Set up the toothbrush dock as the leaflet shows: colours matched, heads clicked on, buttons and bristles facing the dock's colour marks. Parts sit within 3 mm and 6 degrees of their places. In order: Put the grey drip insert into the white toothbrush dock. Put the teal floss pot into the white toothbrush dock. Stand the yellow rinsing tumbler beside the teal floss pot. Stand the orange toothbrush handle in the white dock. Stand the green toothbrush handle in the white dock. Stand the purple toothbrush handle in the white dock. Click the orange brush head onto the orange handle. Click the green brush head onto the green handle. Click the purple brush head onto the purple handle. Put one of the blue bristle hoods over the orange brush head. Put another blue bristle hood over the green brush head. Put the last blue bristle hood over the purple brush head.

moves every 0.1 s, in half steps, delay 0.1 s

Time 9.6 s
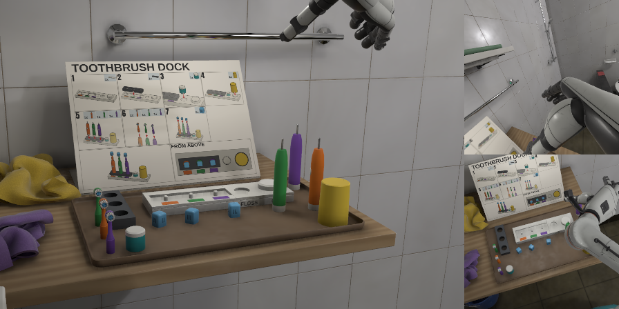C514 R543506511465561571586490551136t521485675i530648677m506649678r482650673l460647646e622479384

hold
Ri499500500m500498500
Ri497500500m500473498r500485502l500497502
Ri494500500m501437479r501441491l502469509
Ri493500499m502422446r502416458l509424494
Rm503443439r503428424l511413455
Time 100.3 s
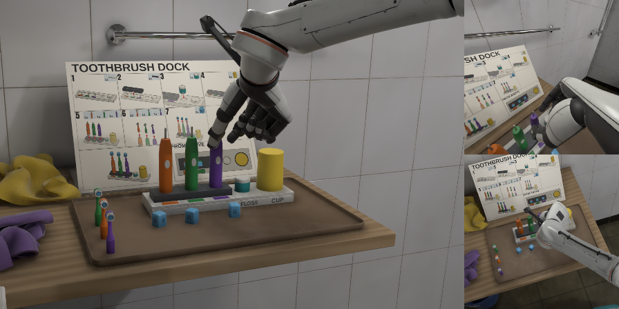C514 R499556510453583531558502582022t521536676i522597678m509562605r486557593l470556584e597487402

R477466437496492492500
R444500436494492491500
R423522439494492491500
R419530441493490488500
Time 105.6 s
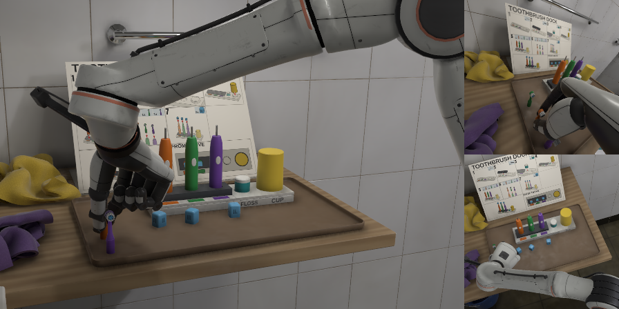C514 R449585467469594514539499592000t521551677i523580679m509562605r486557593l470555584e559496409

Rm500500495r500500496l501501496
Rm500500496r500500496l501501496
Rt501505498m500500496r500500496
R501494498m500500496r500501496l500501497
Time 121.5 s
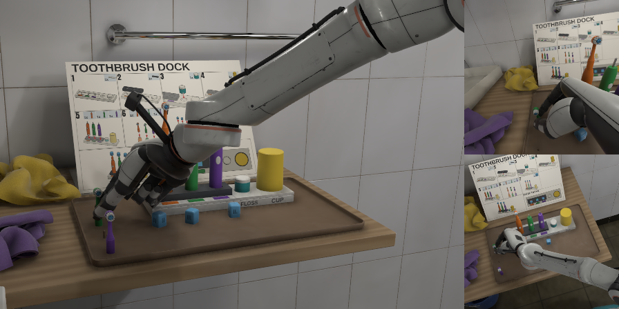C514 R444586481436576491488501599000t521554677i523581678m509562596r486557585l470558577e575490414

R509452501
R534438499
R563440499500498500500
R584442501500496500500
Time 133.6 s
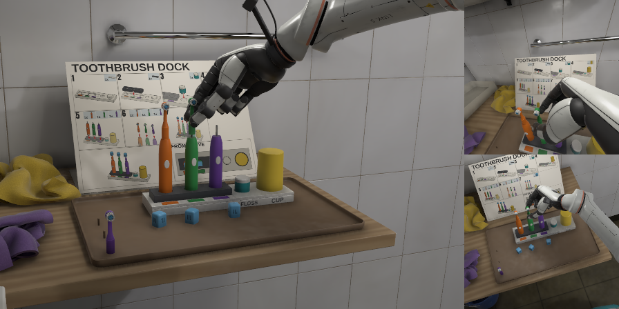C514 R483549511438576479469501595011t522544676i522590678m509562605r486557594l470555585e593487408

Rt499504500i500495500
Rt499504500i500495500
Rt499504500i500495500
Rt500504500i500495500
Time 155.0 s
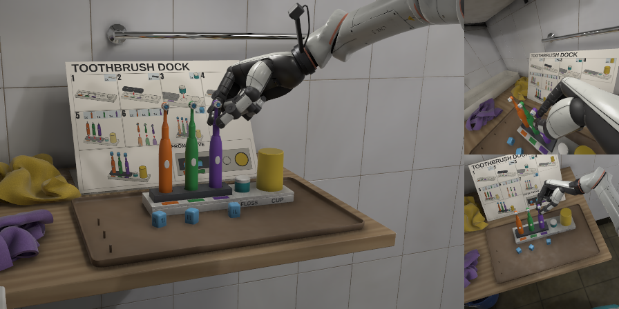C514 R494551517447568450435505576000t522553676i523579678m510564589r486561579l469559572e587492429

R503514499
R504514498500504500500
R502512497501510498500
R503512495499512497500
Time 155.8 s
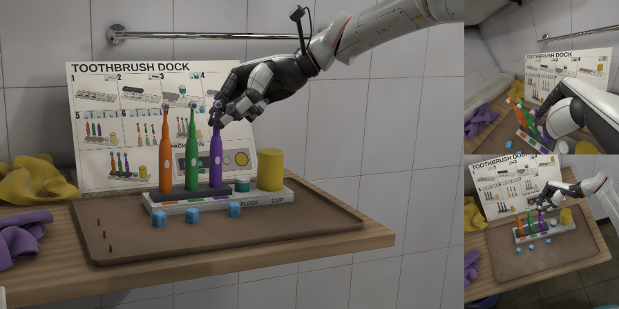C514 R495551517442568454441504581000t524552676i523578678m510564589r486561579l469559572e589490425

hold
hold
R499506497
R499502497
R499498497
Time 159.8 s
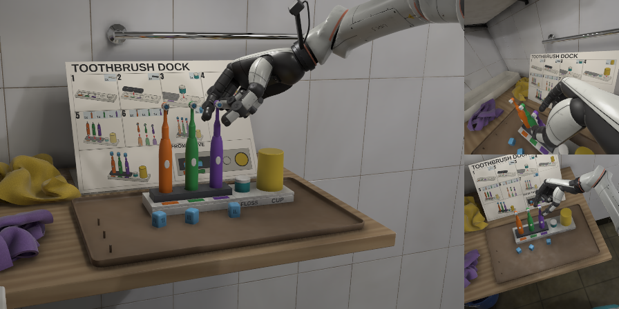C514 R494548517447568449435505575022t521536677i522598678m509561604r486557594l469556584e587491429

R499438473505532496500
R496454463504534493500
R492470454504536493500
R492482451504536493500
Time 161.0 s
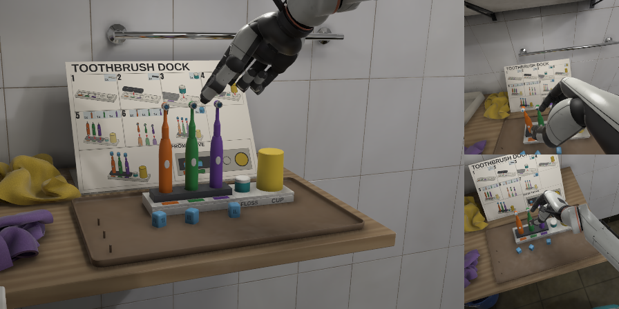C514 R490535497437577498498502600022t521536677i522598678m509561605r486557594l470555584e608489391

R492524466499532494500
R491532467498534492500
R490544472498534492500
R493556478497532493500
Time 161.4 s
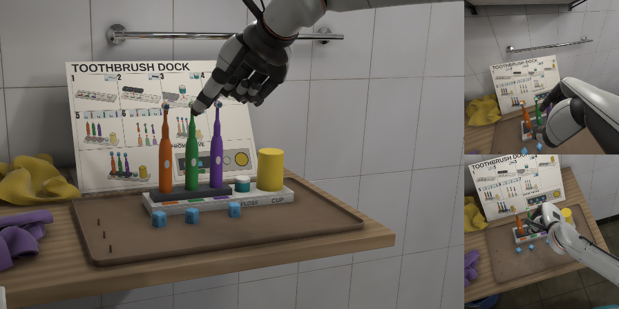C514 R488540489442580515526500597022t521536677i522598678m509561605r486557594l470555584e610488395

R497578486497528493500
R499592494498518496500
R501602498497508498500
R503600499
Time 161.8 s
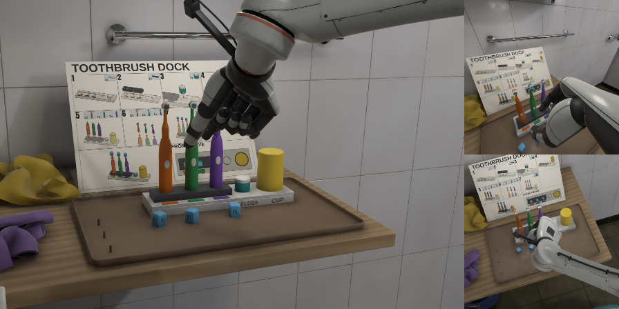C514 R488555487448582524541499591022t521536677i522598678m509561605r486557594l470555584e605488399

R504586501
R504570501
R503552499
R503536499
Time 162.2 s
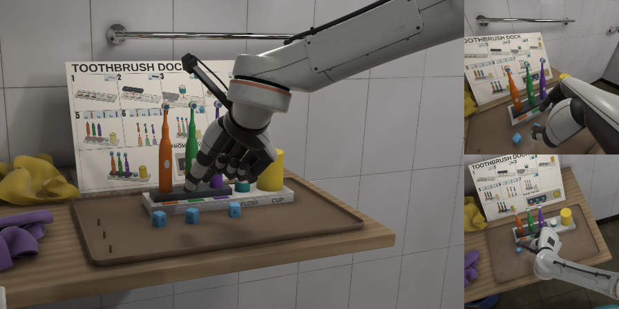C514 R488576486449583524542500591022t521536677i522598678m509561605r486557594l470555584e599487402

R503516499
hold
hold
hold
hold
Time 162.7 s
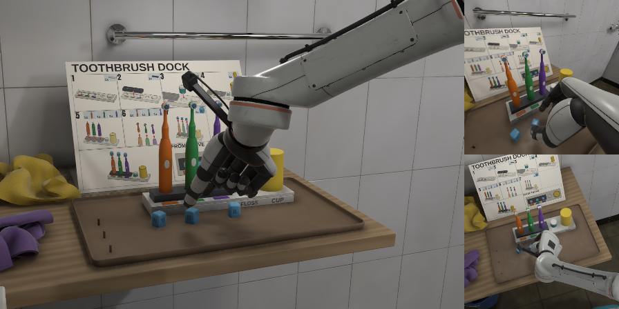C514 R488579486449583524542500591022t521536677i522598678m509561605r486557594l470555584e598487402

R495518504
R488536507
R486540507
R491528506
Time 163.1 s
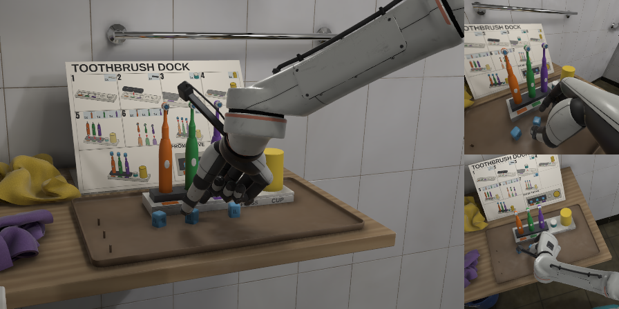C514 R486585487449583524542500591022t521536677i522598678m509561605r486557594l470555584e593487404

R496514502
hold
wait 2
Rt500505500i500496500
hold
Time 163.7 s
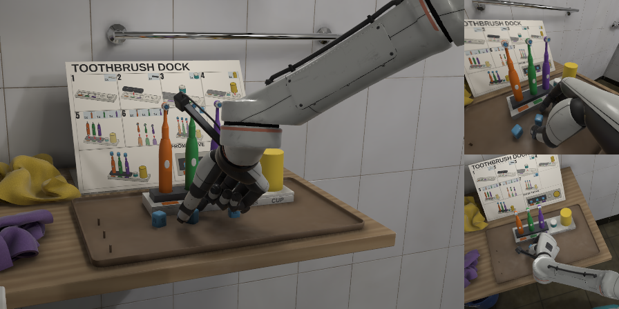C514 R485587488449583524542500591021t522537677i522597678m509561605r486557594l470555584e592487405

Rt500505500i500496500
Rt500505500i500496500
Ri500496500
Rt500504500i500495500
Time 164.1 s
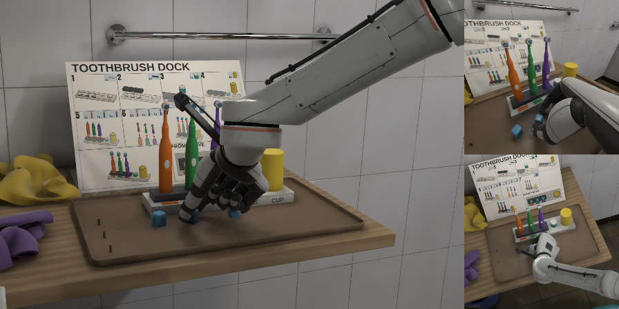C514 R485587488449583524542500591013t522543677i522593678m509561605r486557594l470555584e592487405

Rt500504500i500495500
Rt500504500i500495500
Rt499504500i500495500
Rt499505500i500495500
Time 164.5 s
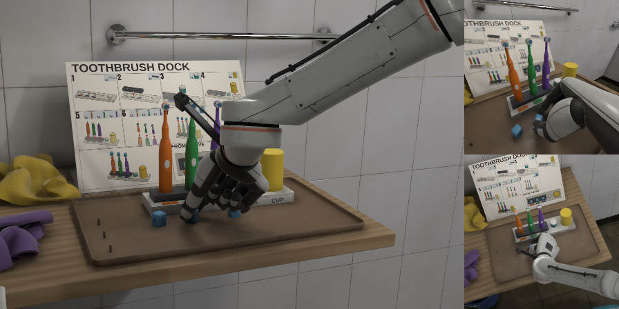C514 R485587488449583524542500591006t522547677i522587678m509561605r486557594l470555584e592487405

Rt500503499i500497499r500500499
Rt501506498i501493498m500500496r500501496l500501497
Rt501508497i501492497m500499495r500500496l501500496
Rm500500495r500500496l501501496
Rt501510497i502491497m500500495r500500496l501501496
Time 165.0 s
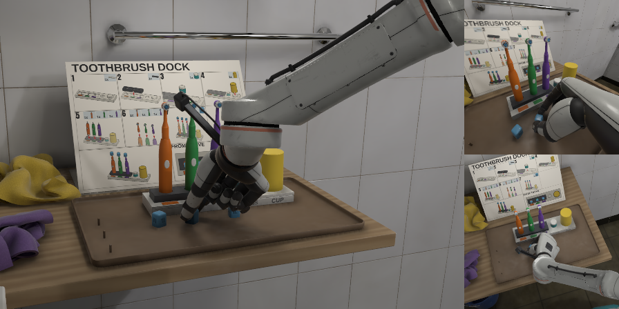C514 R485587488449583524542500591005t522548677i522586678m509562602r486557591l470556582e592487405

Rm500500495r500500496
Ri501491498r500501496l500501497
Rt501509498m500500496r500501496l500501497
Rm500500496r499501496l500501497
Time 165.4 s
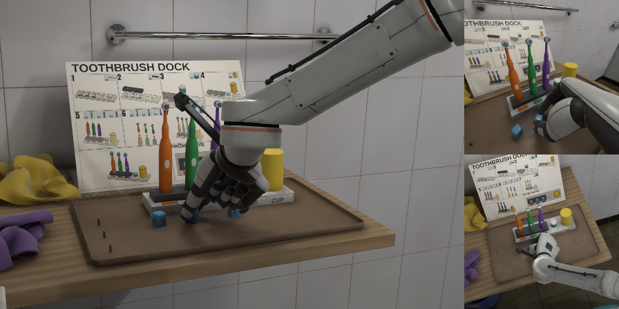C514 R485587488449583524542500591004t522548676i523586678m509562597r486557586l470557578e592487405

R502486501t501507498i501493498m500500496r499501496l500501497
R502462501t501506498i501494498m500501497
R503434499t501505499i501495499r500502499
R501412498i500496499m500501501r500501501l500499501
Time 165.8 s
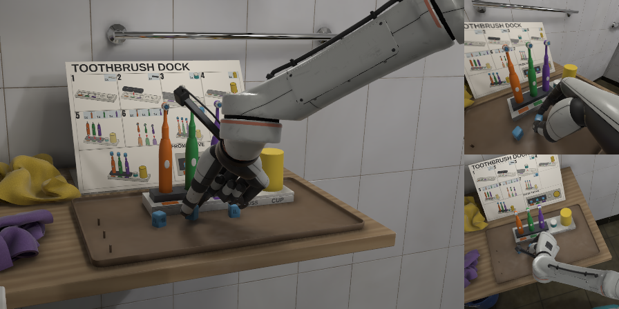C514 R485584488449583524542500591005t522548677i522585678m509562592r486558582l469559574e593487404

R500398500t500505499m500500503r500501502l501499502
R500394500t500504499i500496499m500500504r500500503l501499503
R502394501m499500504r500499503l501499503
R502394501500498500500r500499503
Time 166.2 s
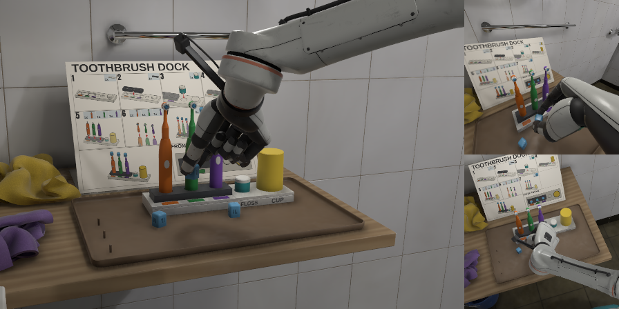C514 R485560488449583524542500591005t522548677i522586679m510563595r486559584l470558576e602487401

R499406504502490501500m500500502l500499502
R497424508500476500500m500500502r500500502
R497442512500468500500i500496499
R493450517502464501500t500503499l501500501
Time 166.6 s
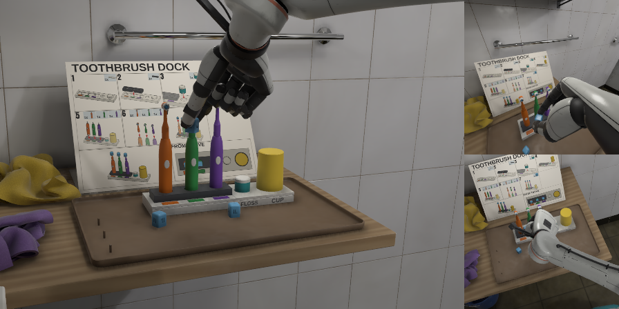C514 R484541489447583517531500595005t522548677i522586679m509562598r486558587l469556579e605488398

R490458522501464503500m500500501
R487468527499464502500
R482474531500464500500
R477480535502464501500m500500501r500500501
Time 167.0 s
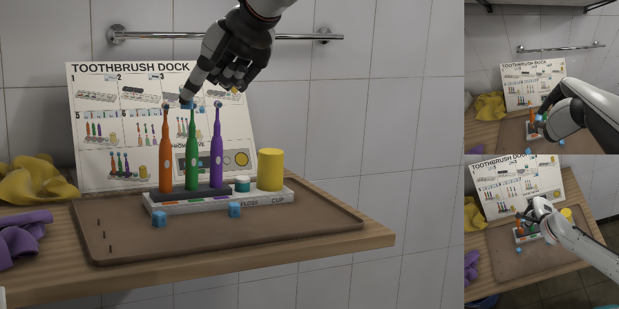C514 R481533493444583501504501600006t521547677i522586679m509562599r486558588l470556579e603487398

R476486537501466503500
R475492541501468503500
R475494541501470503500
R474500538501474503500
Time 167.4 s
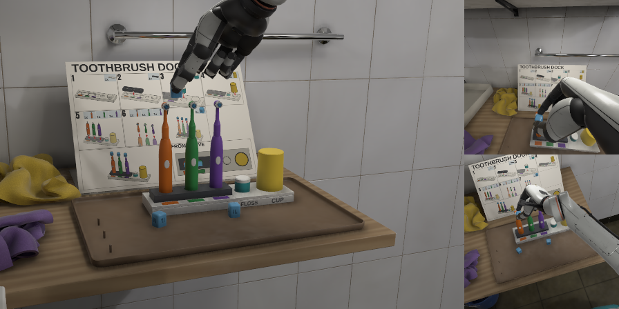C514 R476530499446583488481501598006t521547677i522586679m509562599r486558588l470556579e596487403

R478506529501480503500
R487514520501488503500
R494516508499494502500
hold
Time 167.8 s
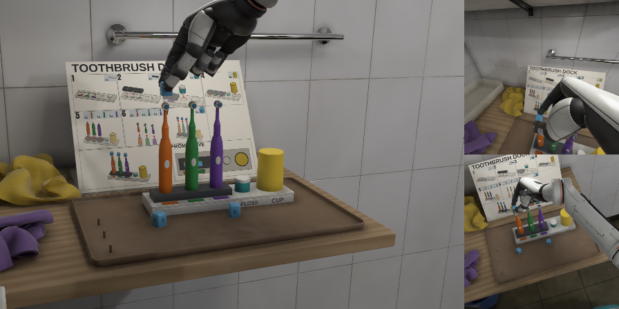C514 R471532505448583479465501594006t521547677i522586679m509562599r486558588l470556579e589488411

R502502501
R503498499501502503500
hold
hold
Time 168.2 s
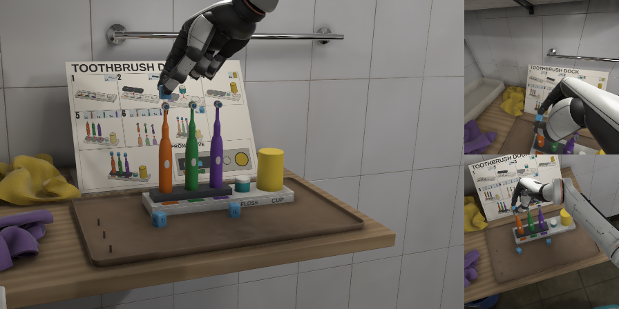C514 R471533505447582479465501593006t521547677i522586679m509562599r486558588l470556579e589488411

hold
R503502499501502498500
R503506499501506498500
R501508498500506500500
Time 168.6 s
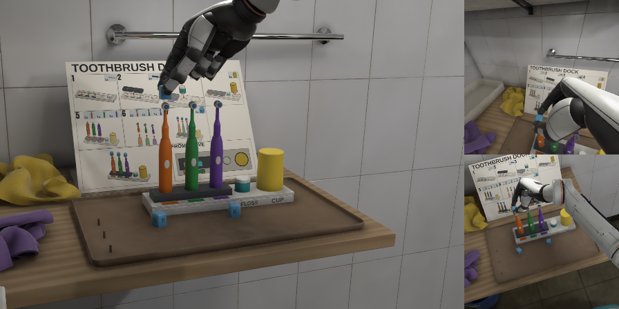C514 R471533505447583480466501594006t521547677i522586679m509562599r486558588l470556579e589488411

R501508498
R501508498
R503506499
R503506499
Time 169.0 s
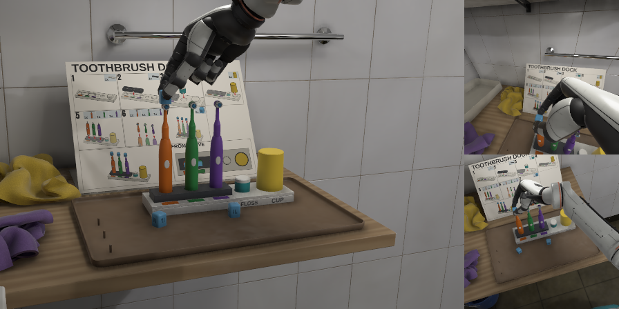C514 R471535505447582481468501595006t521547677i522586679m509562599r486558588l470556579e590488410

R503506499
R501508498
R501508498
R503508499
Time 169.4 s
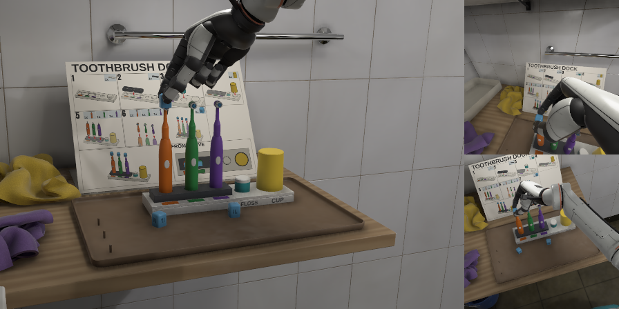C514 R471537505447582481468501595006t521547677i522586679m509562599r486558588l470556579e590488410

R503506499
R503506499
R501506498
R501504498
